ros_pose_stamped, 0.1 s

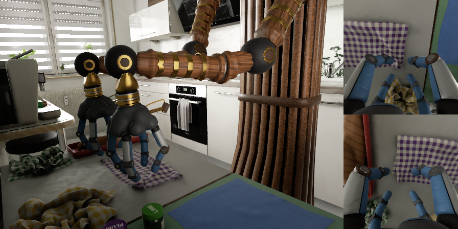R 732 -157 825, -9 0 -100, 65 76 -6, 87, tips 0 -54 179, 53 0 179, 0 53 179, -53 0 179. L 732 96 825, -8 0 -100, -70 71 6, 59, tips 0 39 179, 39 0 179, 0 -39 179, -39 0 179. Base. Camera 1007 630 1100, -58 -79 -22, -80 60 -5
right_pose: {position: {x: 0.7322, y: -0.1569, z: 0.8254}, orientation: {x: -0.346, y: -0.937, z: 0.017, w: 0.043}}
right_gripper: {position: 0.0869}
right_thumb: {thumb_x: 0.0000, thumb_y: -0.0538, thumb_z: 0.1792}
right_index: {index_x: 0.0527, index_y: -0.0001, index_z: 0.1790}
right_middle: {middle_x: 0.0000, middle_y: 0.0527, middle_z: 0.1789}
right_ring: {ring_x: -0.0526, ring_y: -0.0004, ring_z: 0.1787}
left_pose: {position: {x: 0.7325, y: 0.0957, z: 0.8248}, orientation: {x: 0.379, y: -0.925, z: -0.018, w: 0.037}}
left_gripper: {position: 0.0589}
left_thumb: {thumb_x: 0.0000, thumb_y: 0.0392, thumb_z: 0.1787}
left_index: {index_x: 0.0391, index_y: -0.0003, index_z: 0.1787}
left_middle: {middle_x: -0.0002, middle_y: -0.0393, middle_z: 0.1786}
left_ring: {ring_x: -0.0391, ring_y: 0.0000, ring_z: 0.1788}
base: {forward: 0.0000, left: 0.0000, turn_left: 0.000}

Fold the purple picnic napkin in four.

right_pose: {position: {x: 0.7304, y: -0.1516, z: 0.8363}, orientation: {x: -0.293, y: -0.956, z: 0.010, w: 0.030}}
right_gripper: {position: 0.1180}
right_thumb: {thumb_x: 0.0000, thumb_y: -0.0708, thumb_z: 0.1792}
right_index: {index_x: 0.0707, index_y: -0.0001, index_z: 0.1790}
right_middle: {middle_x: 0.0000, middle_y: 0.0706, middle_z: 0.1789}
right_ring: {ring_x: -0.0706, ring_y: -0.0004, ring_z: 0.1787}
left_pose: {position: {x: 0.7289, y: 0.1015, z: 0.8402}, orientation: {x: 0.379, y: -0.925, z: -0.007, w: 0.014}}
left_gripper: {position: 0.0605}
left_thumb: {thumb_x: 0.0000, thumb_y: 0.0398, thumb_z: 0.1787}
left_middle: {middle_x: -0.0002, middle_y: -0.0394, middle_z: 0.1786}
left_ring: {ring_x: -0.0392, ring_y: 0.0000, ring_z: 0.1788}
base: {forward: -0.0001, left: 0.0001, turn_left: 0.000}
